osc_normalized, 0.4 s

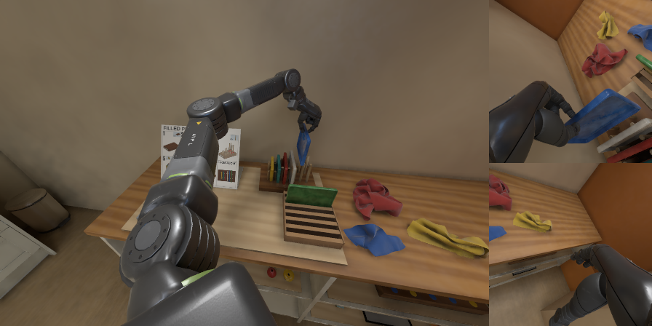R 503 -189 312, 0 0 -100, 100 0 0, 96, tips 15 -12 123, 21 106 124, 4 106 125, -13 107 122, -28 104 102. L 582 491 314, 18 19 -97, -79 62 -2, 2, tips 15 -35 124, 16 -59 125, 7 -45 63, -10 -42 56, -22 -42 51. Base. Head 60 36. Camera 46 77 613, 40 70 -59, 86 -51 -2

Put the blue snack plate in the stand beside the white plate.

[0.002, 0.002, 0.000, 0.000, 0.000, 0.000, -1.00, 0.000, 0.000, 0.000, 0.000, 0.000, 0.000, 0.000, 0.000, 0.000, 0.000, 0.000, 0.000, 0.000, 0.000, 0.000, 0.005, 0.011, -0.072, 0.000, 0.000, 0.000, 1.00, 0.000, 0.000, 0.000, 0.000, 0.000, 0.000, 0.000, 0.000, 0.000, 0.000, 0.000, 0.000, 0.000, 0.000, 0.000, 0.000, 0.000, 0.000, 0.000, 0.000]
